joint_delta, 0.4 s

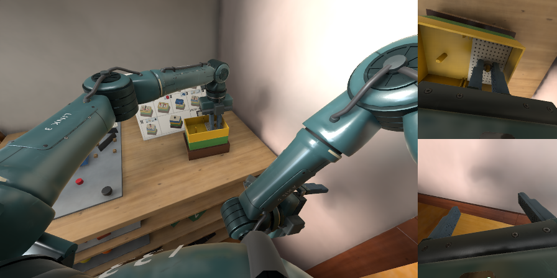R joints 108 -13 -139 118 -92 106 -101, 352 -170 93, 48 -82 -33, 38 -15 91, 110. L joints 90 16 -95 52 94 -87 67, 604 130 103, -1 -1 -100, 52 -86 0, 16. Torso joints 353. Base. Camera 110 22 488, 72 19 -67, 26 -97 0

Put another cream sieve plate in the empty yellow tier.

R500500500500500500499500 L498500499500499503500515 B500500500
